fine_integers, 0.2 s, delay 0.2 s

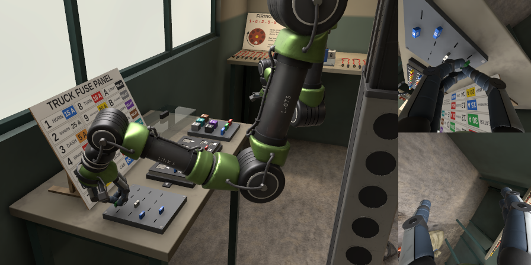R 299 -580 2, 34 -52 -78, 55 -57 61, 126, tips 0 -75 146, 12 74 147, -12 74 147. L 481 317 51, -5 -42 -90, 80 52 -29, 0, tips 0 4 143, 12 -8 146, -12 0 143. Base. Camera 12 938 572, 33 -85 -41, -93 -36 0
29935,-58047,204,23166,8847,1770,12610,0,-7486,14558,1152,7366,14673,-1152,7366,14673,48095,31742,5122,13341,26017,-6128,0,0,433,14296,1151,-757,14605,-1152,-48,14338,0,0,0

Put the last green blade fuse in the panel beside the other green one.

29940,-58038,210,23165,8845,1776,12610,0,-7483,14560,1151,7360,14675,-1151,7360,14675,47086,26619,7585,13213,26328,-6479,0,0,-1306,13352,1151,1181,13622,-1151,1028,13733,0,4,0
